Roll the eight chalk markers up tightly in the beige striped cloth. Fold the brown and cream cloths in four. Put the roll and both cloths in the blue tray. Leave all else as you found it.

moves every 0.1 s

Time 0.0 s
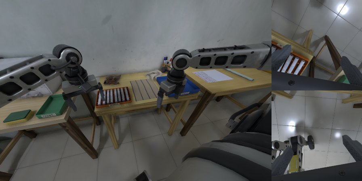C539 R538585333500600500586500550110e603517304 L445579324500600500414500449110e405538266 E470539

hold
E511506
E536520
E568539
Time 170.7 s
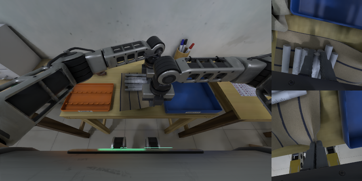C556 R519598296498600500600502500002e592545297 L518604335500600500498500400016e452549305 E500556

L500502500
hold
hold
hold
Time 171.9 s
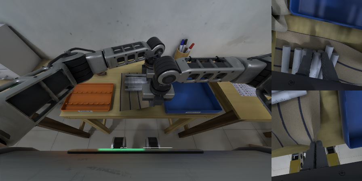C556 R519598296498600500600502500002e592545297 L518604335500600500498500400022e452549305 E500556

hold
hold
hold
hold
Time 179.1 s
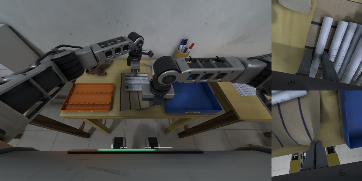C556 R519598296498600500600502500002e592545297 L499608353500600500498500400022e444548306 E500556

hold
L500500500500500500494
hold
L500500500500500500494
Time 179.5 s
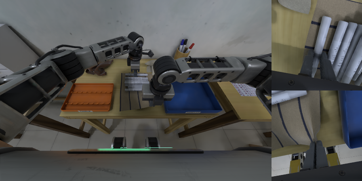C556 R519598296498600500600502500002e592545297 L499608353500600500498500400016e444548306 E500556

hold
hold
hold
hold
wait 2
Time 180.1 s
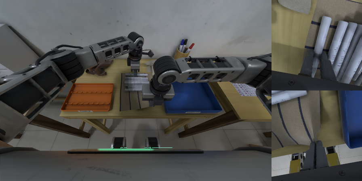C556 R519598296498600500600502500002e592545297 L499608353500600500498500400016e444548306 E500556

hold
hold
L500494500
L500488500
L500485500
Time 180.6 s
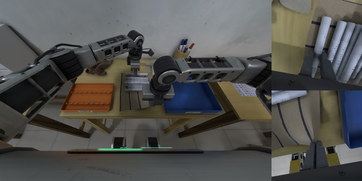C556 R519598296498600500600502500002e592545296 L499605353500600500498500400016e444546307 E500556

L500487499e500498501
L500488495
L500490489
L500491482
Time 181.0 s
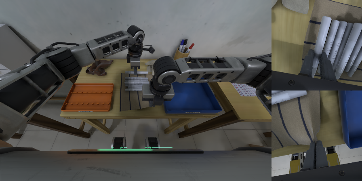C556 R519599296498600500600502500002e592545296 L499601351500600501498501400016e442546307 E500556

L501494476
L501497470
L500499466
L500500465
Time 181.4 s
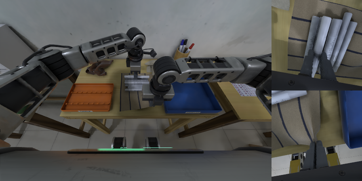C556 R519599296498600500600502500002e592545296 L499599341500600501498501400016e435548306 E500556

L500501467
L500503475
L500506483
L500509489
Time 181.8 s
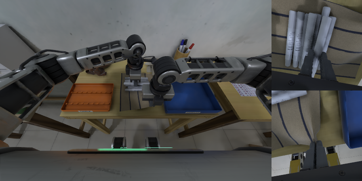C556 R519599296498600500600502500002e592545297 L499600328500600501498501400016e431550304 E500556

L500510493
L500507497
hold
hold
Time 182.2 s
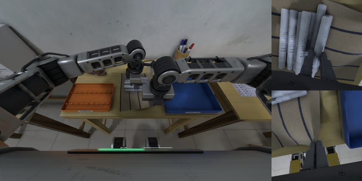C556 R519599296498600500600502500002e592545296 L499603326500600500498500400016e431552304 E500556

L500500500
hold
hold
hold
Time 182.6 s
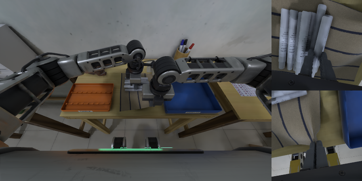C556 R519599296498600500600502500002e592545296 L499603326500600500498500400016e431552304 E500556

hold
hold
hold
hold
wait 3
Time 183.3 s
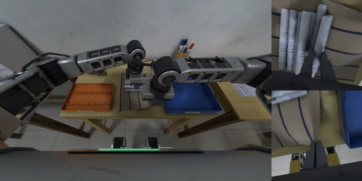C556 R519599296498600500600502500002e592545296 L499603326500600500498500400016e431552304 E500556

hold
hold
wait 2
L500502501
L500504501
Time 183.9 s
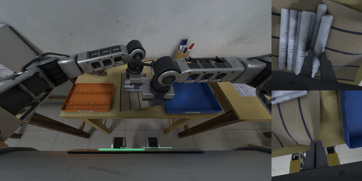C556 R519599296498600500600502500002e592545296 L499603326500600500498500400016e431552304 E500556

L500504501
L500503500
hold
hold
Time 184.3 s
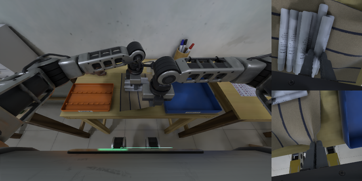C556 R519599296498600500600502500002e592545296 L499604326500600500498500400016e431553303 E500556

hold
L500500501500500500514
L500500501500500500506
L500500500
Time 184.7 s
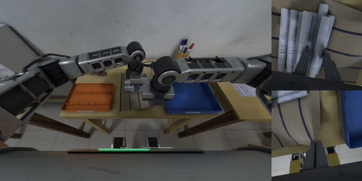C556 R519599296498600500600502500002e592545296 L499605326500600500498500400030e431553303 E500556

hold
hold
hold
L500495500
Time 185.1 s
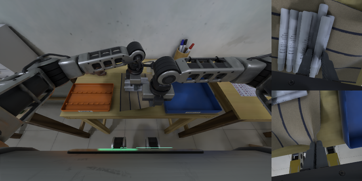C556 R519599296498600500600502500002e592545296 L499604326500600500498500400022e431553303 E500556

L500490500
L500489500
L501491501
L504493508
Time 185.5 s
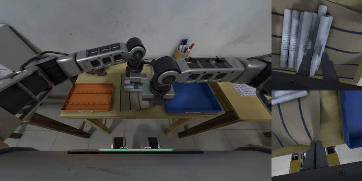C556 R519599296498600500600502500002e592545296 L499600326500600500498500400022e431551304 E500556

L508495516
L513497522
L516498525
L517500523
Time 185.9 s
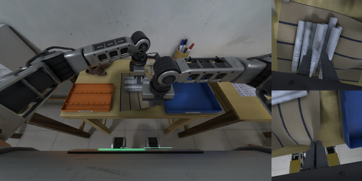C556 R519599296498600500600502500002e592545296 L503599333500600500498500400022e438548306 E500556

L517502519
L518505516
L518507515
L520509514
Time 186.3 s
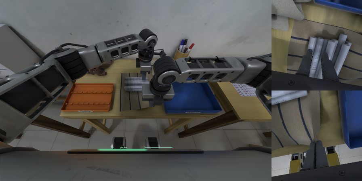C556 R519599296498600500600502500002e592545297 L512601342500600500498500400022e449546306 E500556

L519510512
L512507507
L504502502
hold
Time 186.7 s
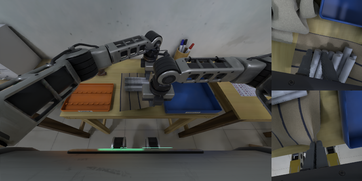C556 R519599296498600500600502500002e592545297 L517604346500600500498500400022e457546305 E500556

hold
hold
L508503500
L515505499
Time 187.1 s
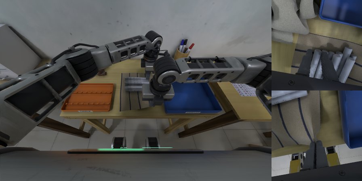C556 R519599296498600500600502500002e592545297 L517604346500600500498500400022e458546305 E500556

L513507498
L505508499
L500508500
L500507500
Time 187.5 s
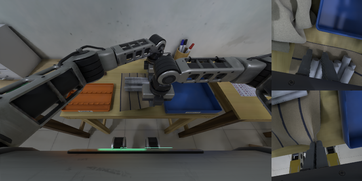C556 R519599296498600500600502500002e592545296 L521607345500600500498500400022e462547304 E500556

L499504500
hold
L497500500
L495500500
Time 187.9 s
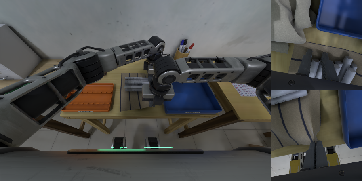C556 R519599296498600500600502500002e592545296 L521608345500600500498500400022e462547304 E500556

L493500500
L492500500
hold
hold
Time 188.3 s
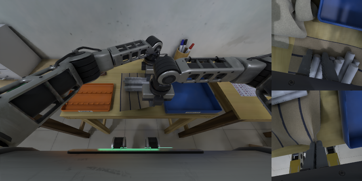C556 R519599296498600500600502500002e592545296 L518608345500600500498500400022e458548305 E500556

hold
hold
L500500500500500500493
hold
hold
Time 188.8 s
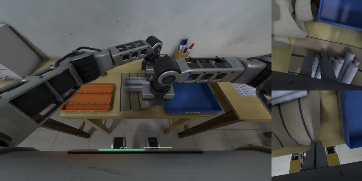C556 R519599296498600500600502500002e592545296 L518608345500600500498500400016e458548305 E500556

L500500500500500500494
hold
L500500500500500500494
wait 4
L500496500
L500493501
L500491501
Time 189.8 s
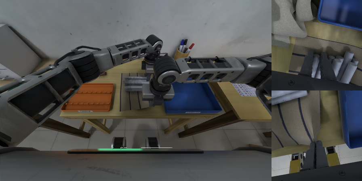C556 R519599296498600500600502500002e592545296 L518607345500600500498500400016e458547305 E500556

L500491500
L501489499
L502488497
L503489495
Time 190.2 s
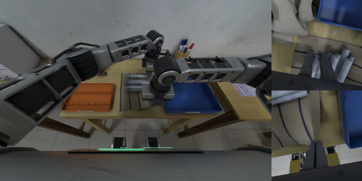C556 R519599296498600500600502500002e592545296 L518603345500600500498500400016e458545306 E500556

L503491493
L505494488
L506497482e497506499
L505499478
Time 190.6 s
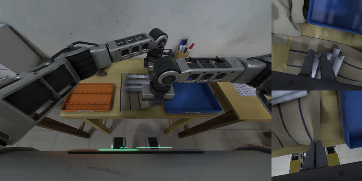C556 R519599296498600500600502500002e592545296 L521599340500600501498501400016e457546306 E500556

L504500477
L502501482
L501503486
L500505491
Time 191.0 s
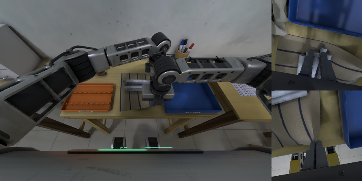C556 R519599296498600500600502500002e592545297 L522600332500600501498501400016e454548305 E500556

L500506494
L500504497
hold
hold
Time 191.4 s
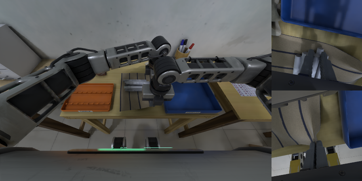C556 R519599296498600500600502500002e592545296 L522601330500600500498500400016e454549305 E500556

L499503500
L499506500
L500506499
L500504500
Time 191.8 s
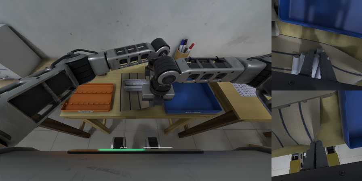C556 R519599296498600500600502500002e592545296 L522603330500600500498500400016e454550305 E500556

L500503500
L500502500
L500502500
hold
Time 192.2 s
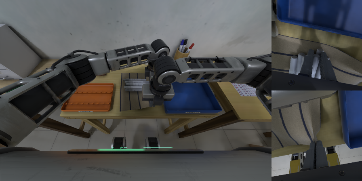C556 R519599296498600500600502500002e592545296 L522604330500600500498500400016e454550305 E500556

hold
hold
hold
L500500500500500500514
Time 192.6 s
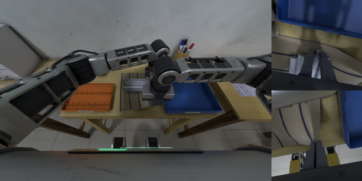C556 R519599296498600500600502500002e592545296 L522604330500600500498500400016e454550305 E500556

L500500500500500500505
hold
hold
hold
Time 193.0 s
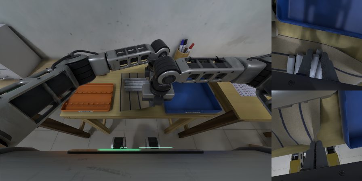C556 R519599296498600500600502500002e592545296 L522604330500600500498500400021e454550305 E500556

hold
hold
hold
hold
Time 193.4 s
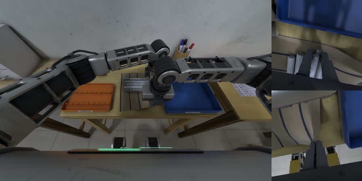C556 R519599296498600500600502500002e592545296 L522604330500600500498500400021e454550305 E500556

L500494500
L500488500
L500486500
L500488500
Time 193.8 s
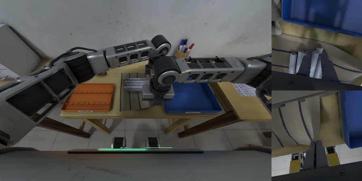C556 R519599296498600500600502500002e592545296 L522601330500600500498500400021e454549305 E500556

L500492500
hold
hold
hold
L491500511
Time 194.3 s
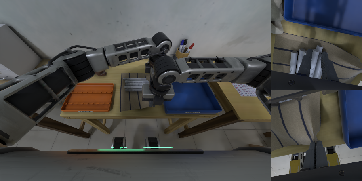C556 R519599296498600500600502500002e592545296 L522599330500600500498500400021e454548306 E500556

L482500521
L477499526
L478499524
L479499522
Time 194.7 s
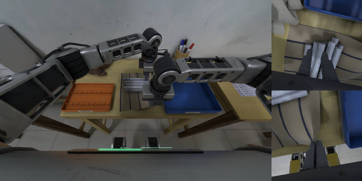C556 R519598296498600500600502500002e592545296 L513598340500600500498500400021e449546307 E500556

L478501521
L476504521
L475508521
L479511517
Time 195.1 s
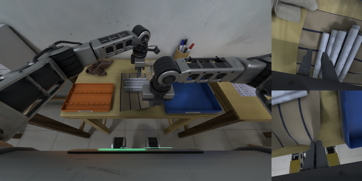C556 R519598296498600500600502500002e592545296 L504599348500600500498500400021e444545307 E500556

L483513512
L491513506
L497512502
L500511500
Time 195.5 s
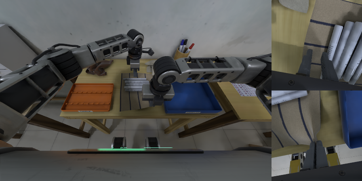C556 R519598296498600500600502500002e592545296 L499605352500600500498500400021e443547306 E500556

L500510500
L500507500
hold
hold
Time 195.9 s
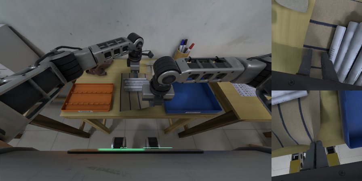C556 R519598296498600500600502500002e592545296 L499608352500600500498500400021e443548306 E500556

hold
L500500498
L500500497
L500500497
L500500497
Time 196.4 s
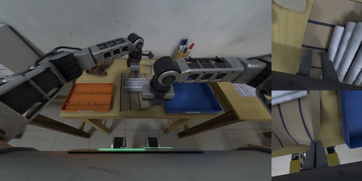C556 R519598296498600500600502500002e592545296 L499608351500600500498500400021e442549306 E500556

L500500497
L500500497
L500500497
L500500496
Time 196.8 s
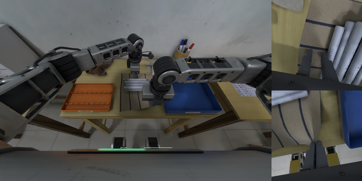C556 R519599296498600500600502500002e592545296 L499608350500600500498500400021e441549306 E500556

L500500496
L500500497
hold
hold
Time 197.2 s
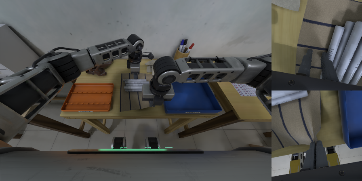C556 R519599296498600500600502500002e592545296 L499608349500600500498500400021e441549306 E500556

hold
L500495501
L500489502
L499485502
